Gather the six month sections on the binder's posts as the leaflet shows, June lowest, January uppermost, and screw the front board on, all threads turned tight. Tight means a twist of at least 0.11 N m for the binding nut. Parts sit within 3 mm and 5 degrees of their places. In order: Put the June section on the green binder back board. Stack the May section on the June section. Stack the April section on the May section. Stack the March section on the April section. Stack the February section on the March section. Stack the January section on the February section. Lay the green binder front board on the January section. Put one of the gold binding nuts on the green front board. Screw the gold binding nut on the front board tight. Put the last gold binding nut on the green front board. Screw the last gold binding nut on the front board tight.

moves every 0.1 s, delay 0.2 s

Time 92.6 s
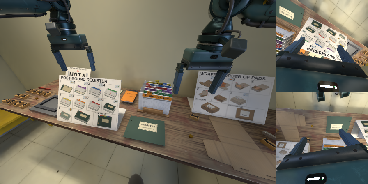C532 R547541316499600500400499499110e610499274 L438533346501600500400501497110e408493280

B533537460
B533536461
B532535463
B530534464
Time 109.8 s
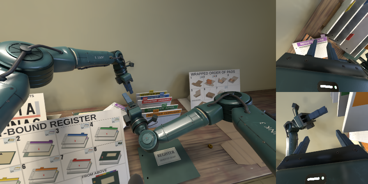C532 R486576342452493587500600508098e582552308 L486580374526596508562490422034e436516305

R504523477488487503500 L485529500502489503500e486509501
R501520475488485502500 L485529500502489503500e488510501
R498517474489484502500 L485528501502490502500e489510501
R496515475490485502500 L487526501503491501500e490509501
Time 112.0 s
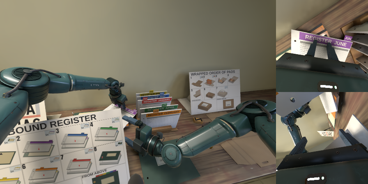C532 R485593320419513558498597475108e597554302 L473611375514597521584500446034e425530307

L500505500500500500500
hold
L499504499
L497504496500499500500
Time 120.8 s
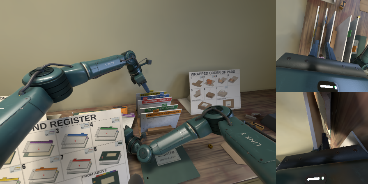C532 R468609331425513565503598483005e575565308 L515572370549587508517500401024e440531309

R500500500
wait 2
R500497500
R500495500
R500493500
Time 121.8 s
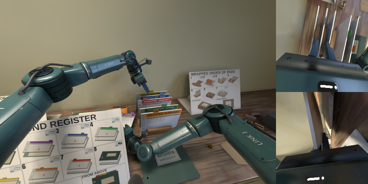C532 R468606331425514565503598482005e575563308 L515572370549587508517500401024e440530309

hold
hold
R484497501500494500500
R468494503500488500500
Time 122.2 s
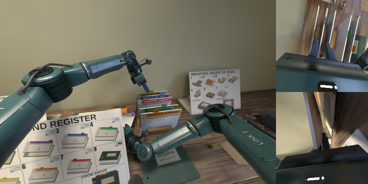C532 R468606331425513565503598483005e575563308 L515572370549587508517500401024e440530309

R464492508500485498500
R467492512500485496500
R467492514501487496500
R465493513502489497500
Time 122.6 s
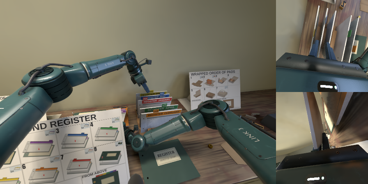C532 R454603334414516548509598483005e568558310 L515572370549587508517500401024e440530309

R461496510504492498500
R458498508505495499500
R457502509507496501500
R458505512508498502500
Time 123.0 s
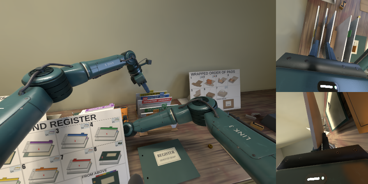C532 R437601338409517538514598490005e555558311 L515572370549587508517500401024e440530309

R465509513508500503500
R473510512507501503500
R485508508
hold
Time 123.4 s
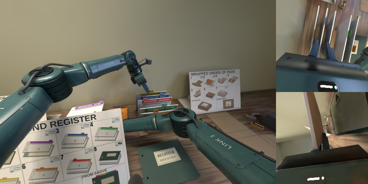C532 R423604343408510537511599500005e543567307 L515572370549587508517500401024e440530309

hold
hold
R500500500501500500500
hold
hold
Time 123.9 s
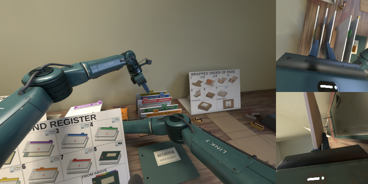C532 R420605344408509538511599501005e539571304 L515572370549587508517500401024e440530309

R500503499
R500506499500501501500
R501507499
R500507499
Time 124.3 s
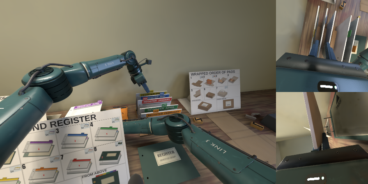C532 R420606344408509538511599502005e538573304 L515572370549587508517500401024e440530309

R500506500
R500504500
R501504501
R500504500
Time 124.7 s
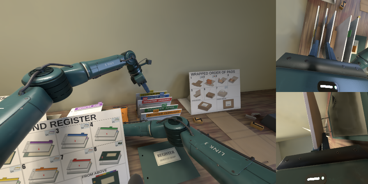C532 R420609344408509539510599502005e538574303 L515572370549587508517500401024e440530309

hold
R500500500
hold
hold
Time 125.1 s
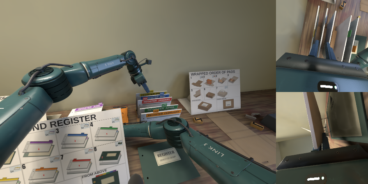C532 R420610344408509539510599502005e537575302 L515572370549587508517500401024e440530309

R500500500500500499500 L498508500
R500501500499500498500 L497516500500501500500
R500502500498500497500 L497521501
R500502500498500497500 L498523501
R499502500498500497500 L499525499
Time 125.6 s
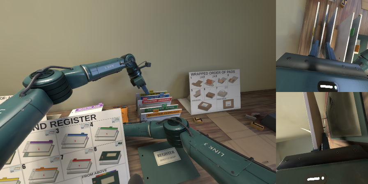C532 R420611344409512539513599500005e538574303 L514577370549587508516500401024e439533309

R499503500499500497500 L500524499
R500503500499500497500 L500520500
R500502500499500497500 L500515501
R500500500499500498500 L501509500
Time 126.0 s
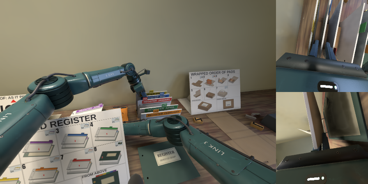C532 R420612344409517538517599498005e537573303 L514587370549587508516500401024e438537310

R500500500
hold
R500500500500500500540 L500500500500500500476
R500500500500500500540
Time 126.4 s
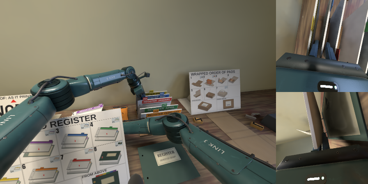C532 R420612344410519538519598496005e537571304 L514590370549587508516500401024e438540310

R500500500500500500540
R500500500500500500540
hold
hold
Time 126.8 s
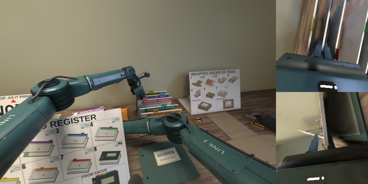C532 R420612344410519538519598496034e536571304 L514590370549587508516500401005e438540310

hold
hold
hold
hold
